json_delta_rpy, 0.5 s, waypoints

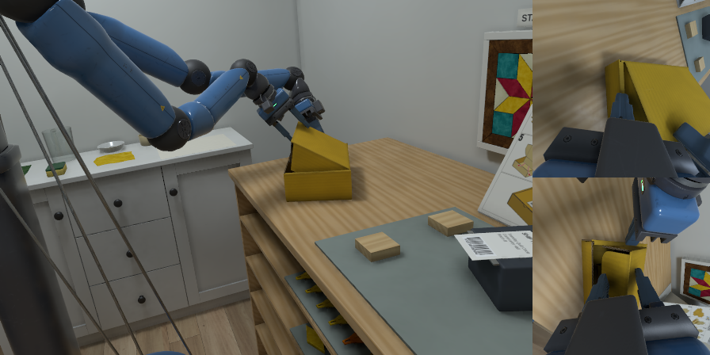R 622 119 140, 60 -9 -79, 78 -13 61, 49. L 711 153 91, 11 -60 -79, -60 -67 43, 0. Base. Camera 190 -954 419, 27 90 -33, 94 -32 -10

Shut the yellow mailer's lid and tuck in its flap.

{"right": {"position": {"x": -25.7, "y": 0.7, "z": -36.7}, "rotation": {"roll": -1.8, "pitch": -8.0, "yaw": 0.2}, "grip": 0.65}, "left": {"position": {"x": -1.2, "y": -0.9, "z": -17.0}, "rotation": {"roll": 0.9, "pitch": 0.6, "yaw": 0.0}}, "base": {"forward": 0.1, "left": -0.2, "turn_left": 0.0}}
